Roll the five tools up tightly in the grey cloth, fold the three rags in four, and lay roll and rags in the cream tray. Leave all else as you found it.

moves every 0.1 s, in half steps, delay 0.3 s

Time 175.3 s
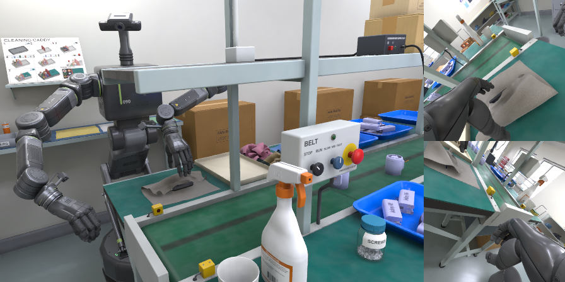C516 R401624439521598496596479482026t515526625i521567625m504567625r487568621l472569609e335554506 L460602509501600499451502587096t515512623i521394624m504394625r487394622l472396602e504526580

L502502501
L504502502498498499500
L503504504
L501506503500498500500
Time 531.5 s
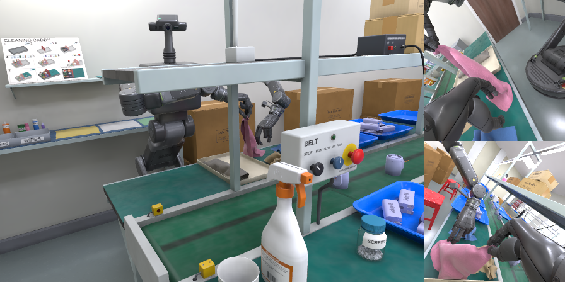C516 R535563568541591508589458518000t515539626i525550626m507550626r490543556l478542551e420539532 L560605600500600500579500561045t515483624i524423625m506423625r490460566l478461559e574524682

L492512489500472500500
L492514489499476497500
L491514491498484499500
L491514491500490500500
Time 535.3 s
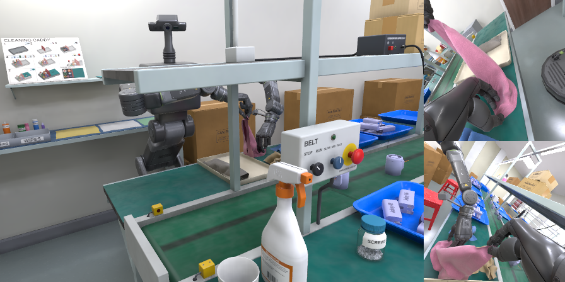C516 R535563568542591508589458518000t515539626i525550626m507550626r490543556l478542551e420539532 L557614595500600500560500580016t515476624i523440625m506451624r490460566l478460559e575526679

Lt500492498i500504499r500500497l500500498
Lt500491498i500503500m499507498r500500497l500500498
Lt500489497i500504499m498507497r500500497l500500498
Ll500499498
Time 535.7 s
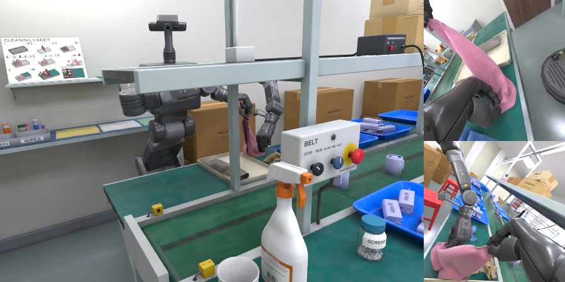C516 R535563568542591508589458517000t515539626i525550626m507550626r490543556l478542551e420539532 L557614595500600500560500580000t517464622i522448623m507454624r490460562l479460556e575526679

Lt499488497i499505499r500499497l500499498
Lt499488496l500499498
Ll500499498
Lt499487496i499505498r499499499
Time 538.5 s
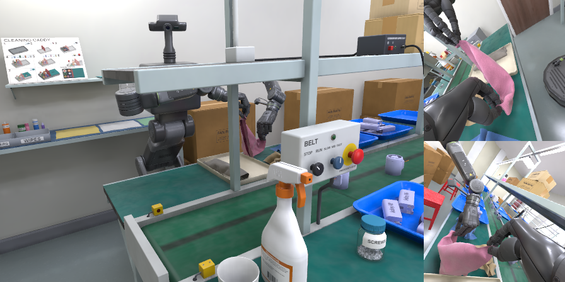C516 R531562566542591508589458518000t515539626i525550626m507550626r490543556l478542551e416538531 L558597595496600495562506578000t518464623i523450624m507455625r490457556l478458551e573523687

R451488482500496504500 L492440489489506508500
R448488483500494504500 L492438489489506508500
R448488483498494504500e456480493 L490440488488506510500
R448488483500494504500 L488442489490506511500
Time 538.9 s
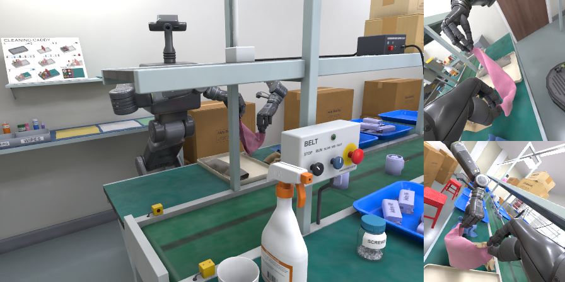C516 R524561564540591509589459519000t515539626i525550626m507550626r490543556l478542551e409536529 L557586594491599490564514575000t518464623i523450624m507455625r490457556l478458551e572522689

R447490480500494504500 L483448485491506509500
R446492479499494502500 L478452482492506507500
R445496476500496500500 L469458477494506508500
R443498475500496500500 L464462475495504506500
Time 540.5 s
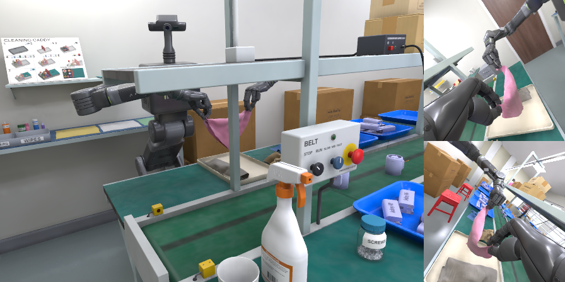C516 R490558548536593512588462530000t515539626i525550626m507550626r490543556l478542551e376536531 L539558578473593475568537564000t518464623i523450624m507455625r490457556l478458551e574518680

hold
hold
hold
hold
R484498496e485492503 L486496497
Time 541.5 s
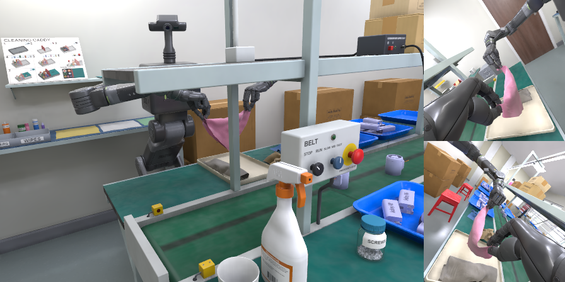C516 R486558547536593512588462530000t515539626i525550626m507550626r490543556l478542551e371535533 L536558577473593474567537564000t518464623i523450624m507455625r490457556l478458551e574517678

R432498479 L438498482
R435498478 L438498482
R435498478 L438498482
R435498478 L440498481
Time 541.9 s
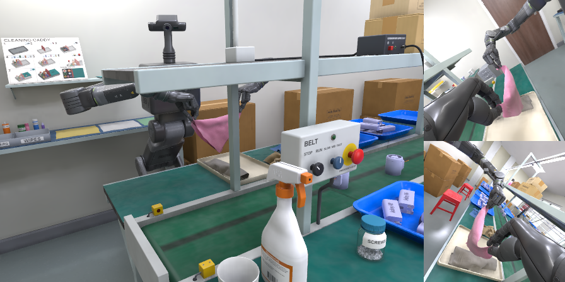C516 R473558542536592512588462530000t515539626i525550626m507550626r490543556l478542551e359535538 L524558573473593475568537564000t518464623i523450624m507455625r490457556l478458551e575515672

R435498478 L440498481
R437498479 L439498483
R437498479 L438498482
R434498480 L440496481
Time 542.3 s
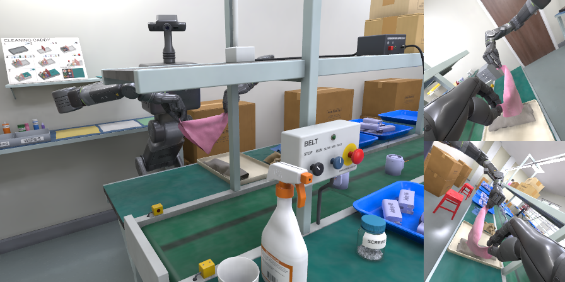C516 R460558538536592512588462530000t515539626i525550626m507550626r490543556l478542551e349534545 L512558569473593475568537564000t518464623i523450624m507455625r490457556l478458551e574511663

R434500480 L440498481
R437498479 L439498483
R437498479 L439498483
R437498479 L439498483
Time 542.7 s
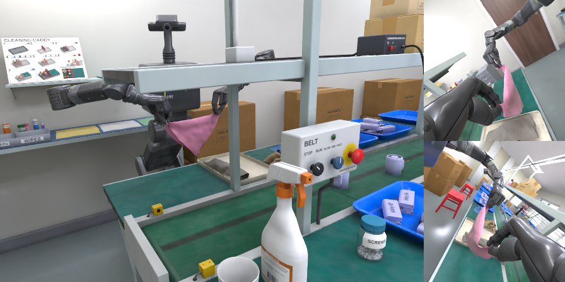C516 R447558533536592512587462530000t515539626i525550626m507550626r490543556l478542551e340532551 L499558564473593475568537564000t518464623i523450624m507455625r490457556l478458551e571503652

R438500482 L440500485
R437502486 L441502488
R441506492 L446506495
R446510500 L452510502e448458453
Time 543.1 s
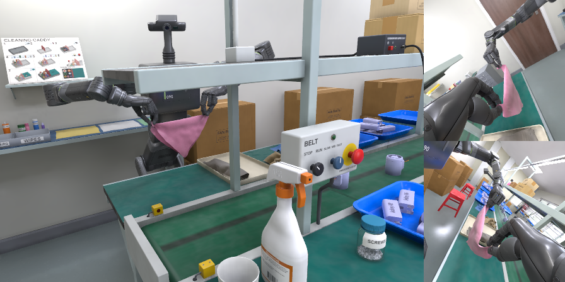C516 R434558528536592512587462530000t515539626i525550626m507550626r490543556l478542551e334528558 L487558560473593475568537564000t518464623i523450624m507455625r490457556l478458551e564492640

R452514507 L453514508e454468458
R453516509 L455516509e457476460
R453516509 L454516510e456480459
R453516509 L453518512e456484459
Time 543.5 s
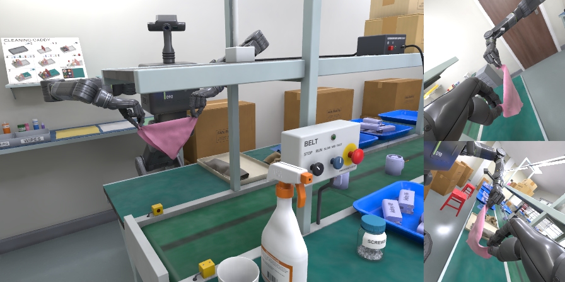C516 R423560526536592512587462530000t515539626i525550626m507550626r490543556l478542551e330524564 L476560559473593475568537564000t518464623i523450624m507455625r490457556l478458551e553483630

R453516509 L453518509e458492459
R455520509501498503500e487492525 L455518509e462496460
R462522508 L461522510e467502463
R472524506 L471526508e477514466
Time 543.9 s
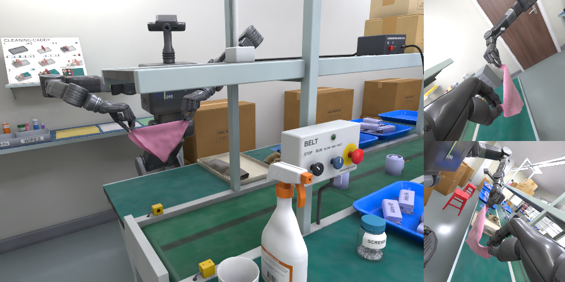C516 R413564528536592512587462530000t515539626i525550626m507550626r490543556l478542551e326520570 L466564560473593474568537564000t518464623i523450624m507455625r490457556l478458551e545480622

R481528506 L484530505e490526470
R490532502500500500500 L492530503e501532476
R497534501 L496534503e509540478
R502536501 L499536502e514546480
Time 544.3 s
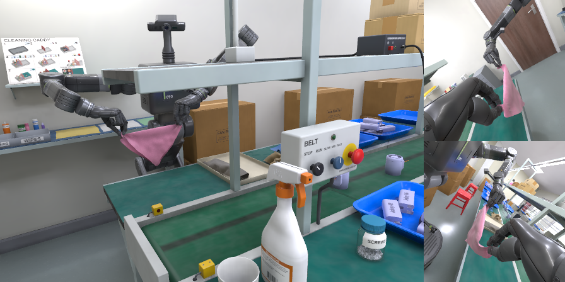C516 R405569529535593512588463531000t515539626i525550626m507550626r490543556l478542551e324519573 L459569562473593475568537564000t518464623i523450624m507455625r490457556l478458551e541482615

R502528501 L502530501e516542486
R502522501 L504522502
R501510503 L502510501
hold
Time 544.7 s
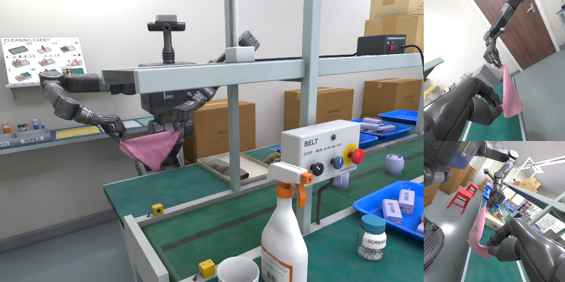C516 R404576529536593512587462530000t515539626i525550626m507550626r490543556l478542551e325520572 L458576562473593475568537564000t518464623i523450624m507455625r490457556l478458551e543491612

hold
hold
hold
hold
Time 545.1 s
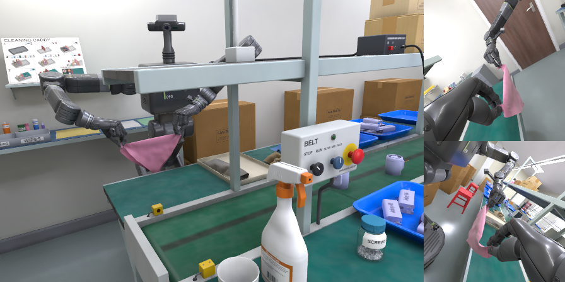C516 R404578529535593513588462530000t515539626i525550626m507550626r490543556l478542551e325520572 L458578562473593474568537564000t518464623i523450624m507455625r490457556l478458551e544493611

L504498502
R506496501 L505498503
hold
hold
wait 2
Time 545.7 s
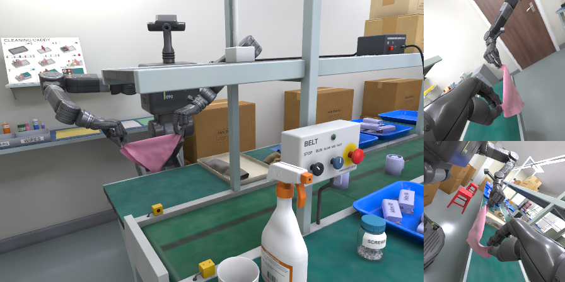C516 R405578529535593512588462530000t515539626i525550626m507550626r490543556l478542551e325520572 L459578562473593474568537564000t518464623i523450624m507455625r490457556l478458551e545492611

hold
R501508498 L504506500
R503518495499500502500 L506518496501500498500
R505530489498500504500 L512530490502500496500
R508536484497500505500 L514536487505500496500
R511536479497500505500 L516536481
R514530476 L518530478502500496500
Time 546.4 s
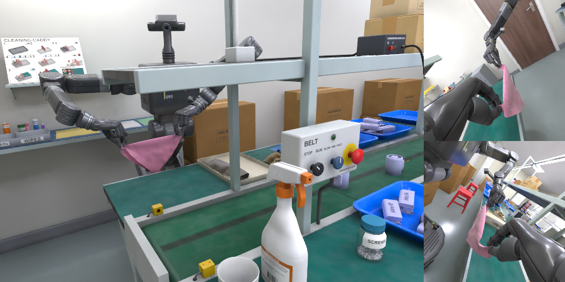C516 R405581528535593512588463531000t515539626i525550626m507550626r490543556l478542551e326521570 L459581561474593475568537564000t518464623i523450624m507455625r490457556l478458551e545495610

R516524472498500504500 L520526474
R519522472 L521524472501500498500
R521522468498500504500 L521524468501500498500
R521524468 L521522468501500498500
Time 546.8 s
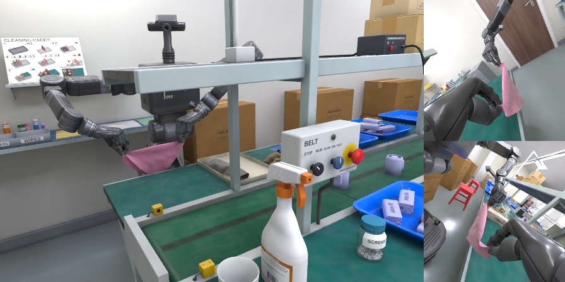C516 R407588524532594511589466531000t515539626i525551626m507550626r490543556l478542551e329525565 L463588557476594477569533564000t518464623i523450624m507455625r490457556l478458551e546501608

R521522468 L521522468501500498500
R519522467499502502500 L523522469503500499500
R520520465498502504500 L524522467
R522520466498500504500 L524520467501500498500
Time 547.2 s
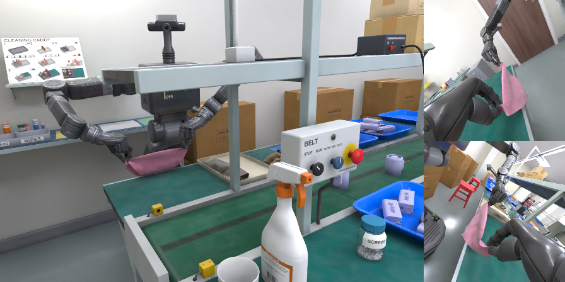C516 R411593517531595511589468531000t515539626i525551626m507550626r490543556l478542551e334531558 L466593551477595478569532565000t518464623i523450624m507455625r490457556l478458551e547507608

R522518466498500504500 L522518466502500496500
R522516466497500505500 L522518466502500496500
R522516466 L523518464502500496500
R524516465497500505500 L522518466502500496500
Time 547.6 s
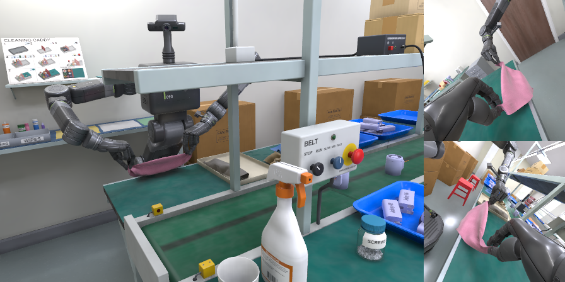C516 R415598510529595510590469531000t515539626i525551626m507550626r490543556l478542551e340536553 L471598544478595479570530565000t518464623i523450624m507455625r490457556l478458551e548513607

R524516465 L522514466502500496500
R524514465498500504500 L522514466502500496500
R522514466497500505500 L523516464504500497500
R522514466497500505500 L521516463504500497500
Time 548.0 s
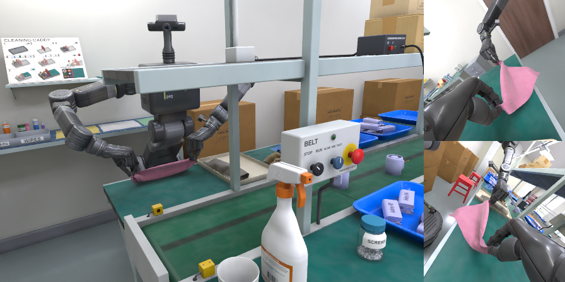C516 R420602502526596509591472531000t515539626i525551626m507550626r490543556l478542551e347540547 L476602536480596481570527566000t518464623i523450624m507455625r490457556l478458551e547517605

R522514466497500505500e543510473 L523514464502500496500
R525512464e548508473 L524510463502500496500e489526490
R525508464497500505500 L524510463502498496500e488526489
R525508464497500505500 L524508463502498496500
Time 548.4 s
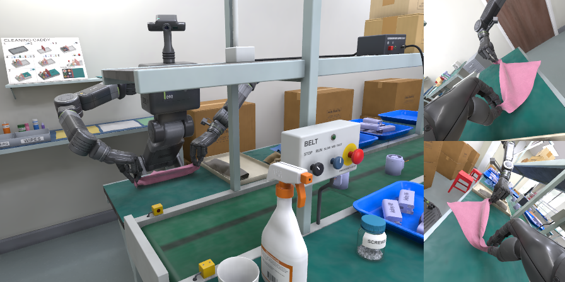C516 R424605495523597508592475531000t515539626i525551626m507550626r490543556l478542551e355543542 L480605529482597484571524566000t518464623i523450624m507455625r490457556l478458551e545522603

R524506463497500505500 L524508463502500496500
R523508464498500504500 L524506463502500496500
R524508463497500505500 L524508463502500496500
R523508464 L523508464502500496500
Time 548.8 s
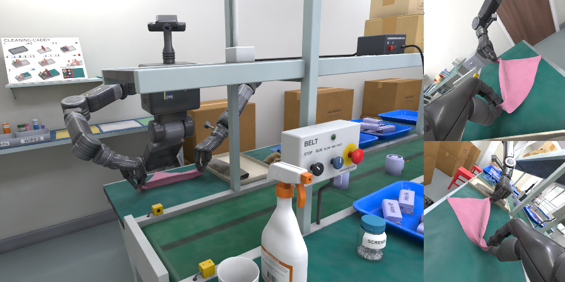C516 R429608487520598507592479532000t515539625i525551626m507550626r490543556l478542551e365545537 L485608521485598485571521567000t518464623i523450624m507455625r490457556l478458551e542527601

R520504470498500504500 L519508472502500496500t499487495
R515502479498500504500 L514504478
L507500490501500498500
L503498499
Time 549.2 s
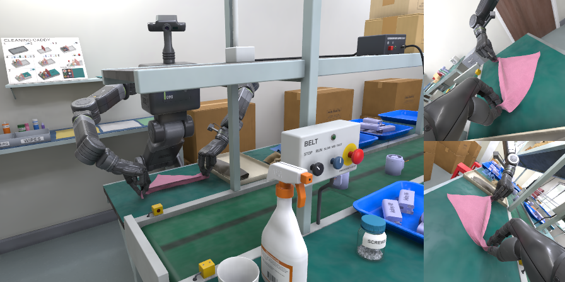C516 R433610479518598506593481532000t515539625i525551626m507550626r490543556l478542551e377547533 L489610513487598487572518567000t518464623i523450624m507455625r490457556l478458551e538531598

hold
R501498503
hold
hold
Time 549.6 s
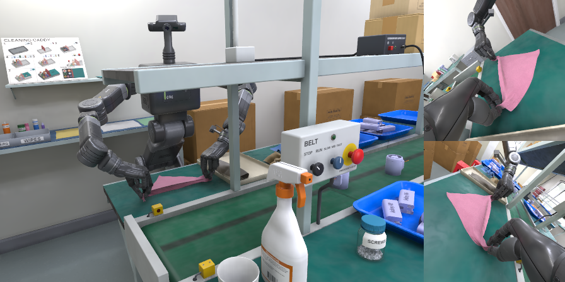C516 R435611477516598506593483532000t515539625i525551626m507550626r490543556l478542551e380547533 L491611511488599488572517567000t518464623i523450624m507455625r490457556l478458551e536532597

hold
Rt502519493i497492497m499493496r500499501
R498494504t501507496i499500499m499502498r500498503l501498502
R499492502t501494498i500511500m499511499r500499505l500499504
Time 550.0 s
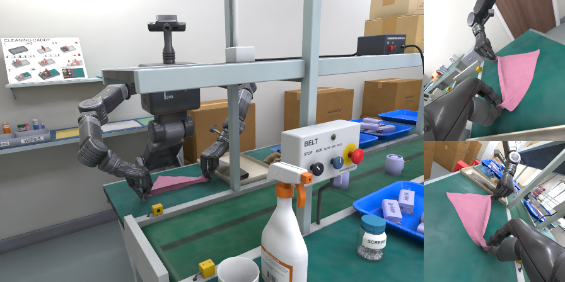C516 R435611477516598506593483532000t515539625i525551626m507550626r490543556l478542551e381547533 L491611511488599488572517567000t518464623i523450624m507455625r490457556l478458551e536532597

R499492502t500490499i500513500m499514500r500498506l500498505
R501492503t500488500i499515500m500514501r500499504
R501492503t500493501i499507500m500507501l500500502
R499492502m500502500r500500502l500500502
R498492504i500499500m500499500
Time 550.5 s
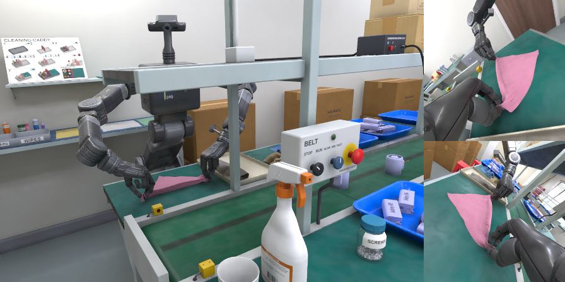C516 R435610477516599506593483532018t515531624i524564626m506564625r490541562l478539556e380547532 L491611511488599488572517567000t518464623i523450624m507455625r490457556l478458551e536532597

Rr500500502
Rr500500502l501500502
hold
hold
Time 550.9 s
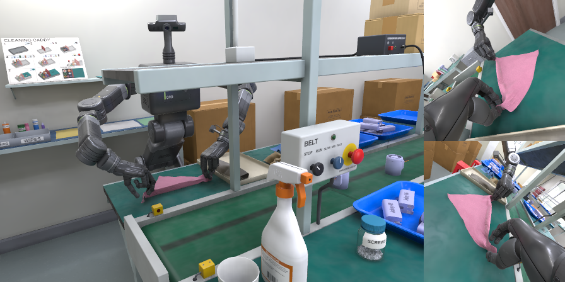C516 R434609477516599506593483532023t515528625i524566626m506566625r490541564l478539558e380546533 L491611511488599488572517567000t518464623i523450624m507455625r490457556l478458551e536532597

hold
hold
R500496504
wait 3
R501492507t500495500i500505500m500505500
R502484510t500490500i500510500m500510500
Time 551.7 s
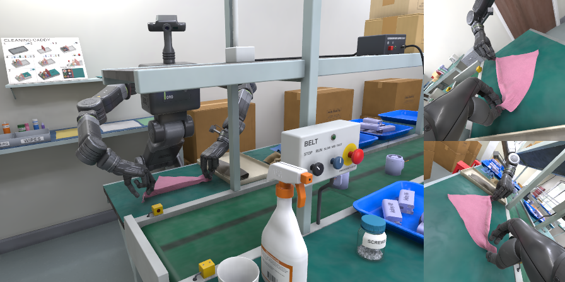C516 R434609477516599506593483532022t515528625i524566626m506565625r490541566l479539560e379546533 L491611511488599488572517567000t518464623i523450624m507455625r490457556l478458551e536532597

R501474512
R502468514
R502468519
R504472522e472482506
R506480532499508502500
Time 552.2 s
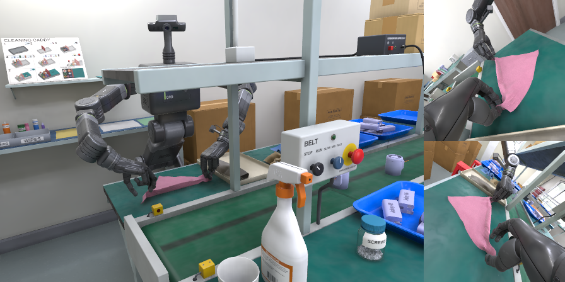C516 R434606478516599506593483532040t515519625i524575626m506575626r490541566l479539560e375545533 L491611511488599488572517567000t518464623i523450624m507455625r490457556l478458551e536532597

R509488545500516504500
R511494557500522504500
R511498562500524504500
R513502567502526505500
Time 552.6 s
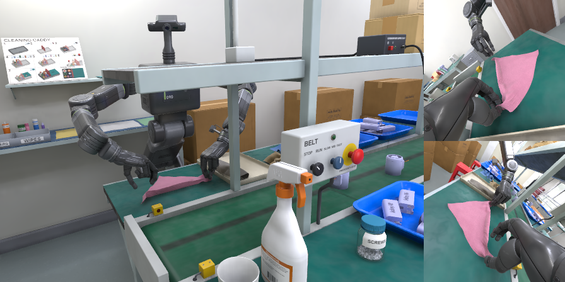C516 R435602483515599505594484529042t515518625i524576626m506575626r490541566l479539560e366541536 L491611511488599488572517567000t518464623i523450624m507455625r490457556l478458551e536532597

R513502567501524507500
R514502565499524506500
R515500564499524506500
R514502565501524507500
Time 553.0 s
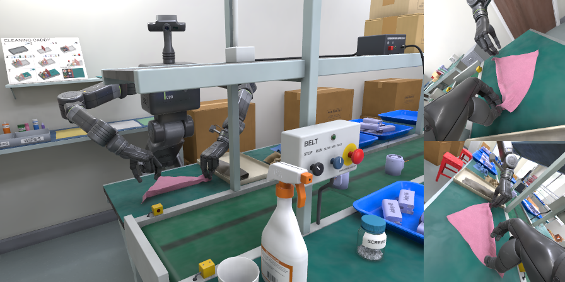C516 R437602495512599503598488512042t515518625i524576626m506575626r490541566l479539560e354538541 L491611511488599488572517567000t518464623i523450624m507455625r490457556l478458551e536532597

R514504565501524507500
R514504565501524507500
R514502565500524504500
R512502564500524504500
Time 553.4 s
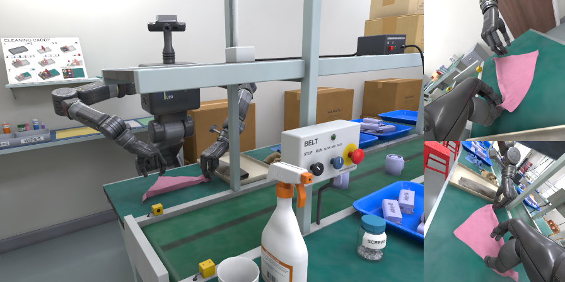C516 R439603508507600501600493496042t515518625i524576626m506575626r490541566l479539560e348535545 L491611511488599488572517567000t518464623i523450624m507455625r490457556l478458551e536532597

R513502563499524506500e494490504
R512500551501520507500
R510498537500516504500
R505500521
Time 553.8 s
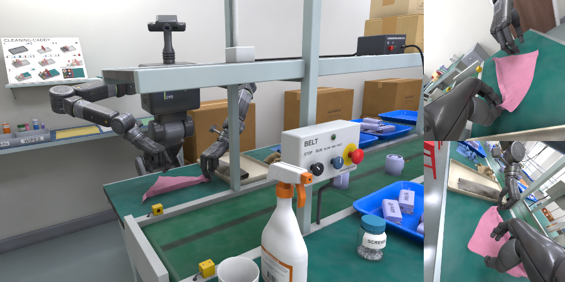C516 R442604520503600500598497480042t515518625i524576626m506575626r490541566l479539560e346534547 L491611511488599488572517567000t518464623i523450624m507455625r490457556l478458551e536532597

R502500510500504500500
hold
hold
hold
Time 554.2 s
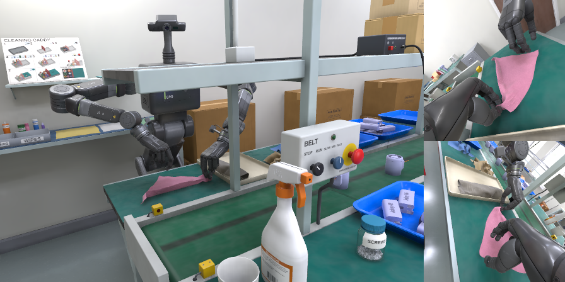C516 R443604527501600499596499471042t515518625i524576626m506575626r490541566l479539560e346534547 L491611511488599488572517567000t518464623i523450624m507455625r490457556l478458551e536532597

hold
hold
R499498502
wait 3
R504504502
R506512501
R509520500
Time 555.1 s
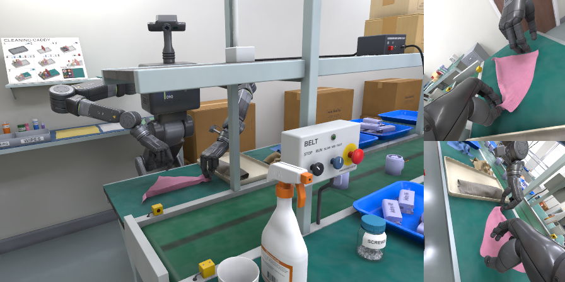C516 R443605527501600500596499471042t515518625i524576626m506575626r490541566l479539560e346534547 L491611511488599488572517567000t518464623i523450624m507455625r490457556l478458551e536532597

R512524499
R511526501
R510524503
R506520501
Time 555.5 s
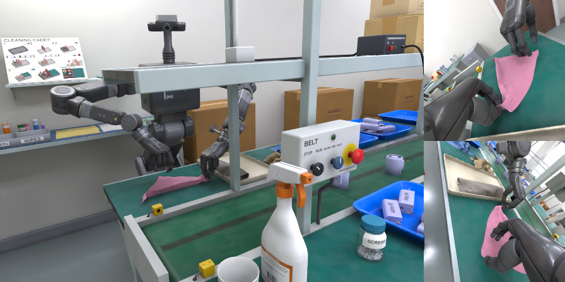C516 R444609526501600500596499471042t515518625i524576626m506575626r490541566l479539560e348535545 L491611511488599488572517567000t518464623i523450624m507455625r490457556l478458551e536532597

R506516501
R504512502
R504508502
hold
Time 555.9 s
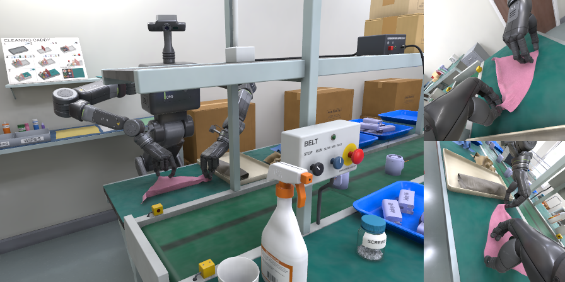C516 R446613526501600500596499471042t515518625i524576626m506575626r490541566l479539560e350538544 L491611511488599488572517567000t518464623i523450624m507455625r490457556l478458551e536532597

hold
R499504502t500505500i500496500m500498501
Rt500507500i500494500m500495500
hold
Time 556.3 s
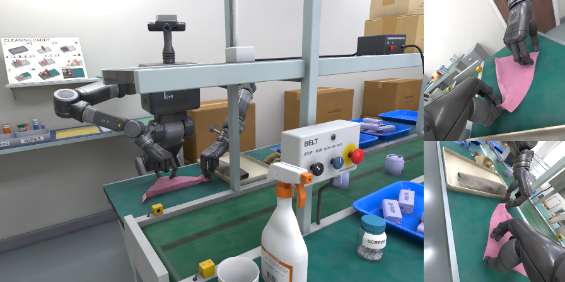C516 R446614526501600500596499471042t515518625i523575626m506574625r490541566l479539560e350538544 L491610511488599488572517567000t518464623i523450624m507455625r490457556l478458551e536532597

Rt500507500i500494500m500495500
Ri500494500m500495500
Rt500507499i500493499m500495500
Rt500508499i500493499m500495500
Rt500508499i500494499m500495500
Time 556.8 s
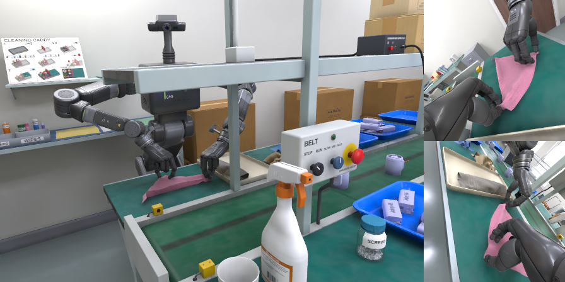C516 R446614526501600500596499471033t515521625i524568626m506569625r490541566l479539560e350538544 L491611511488599488572517567000t518464623i523450624m507455625r490457556l478458551e536532597

Ri500495500m500495500
Rt500506500i500496500m500495500
Rt500505500i500496500m500495500
Rt500505500i500495500m500495500
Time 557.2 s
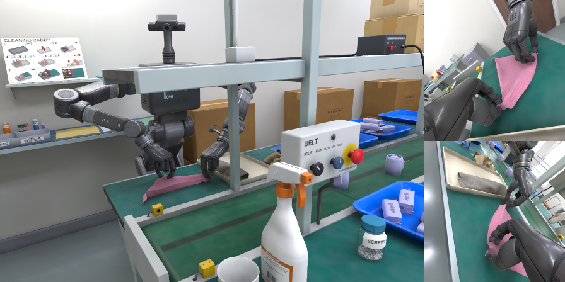C516 R446614526501600500596499471020t515527625i524561625m506564625r490541566l479539560e350538544 L491611511488599488572517567000t518464623i523450624m507455625r490457556l478458551e536532597

Rt500506500i500495500m500495500
Rt500507500i500495500m500494500
Rt500506500i500495500m500499500
Rt500507499i500495499
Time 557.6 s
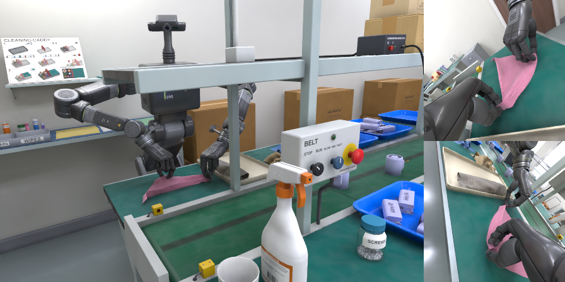C516 R446614526501600499596499471011t515532625i524556625m506559626r490541566l479539560e350538544 L491611511488599488572517567000t518464623i523450624m507455625r490457556l478458551e536532597

Rt500507499i500494499
hold
Rt500507500
Rt500508500
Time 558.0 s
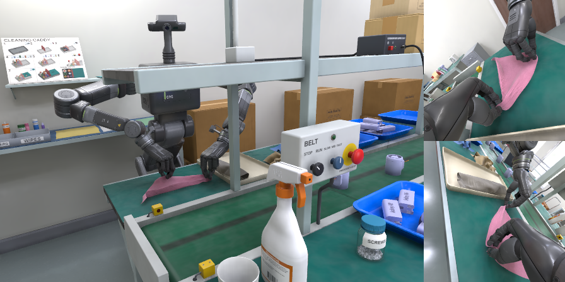C516 R447614526501600499596498471002t515538625i524551625m506558626r490541566l479539560e350538544 L491611511488599488572517567000t518464623i523449625m507455625r490457556l478458551e536532597

Rt500506498i498495498m500498499
Rt501512495i497492497m500493497r500500499l500500499
Rt502520493i495489496m499488496r500500497l500500497
Rt502523492i495489496m499489496
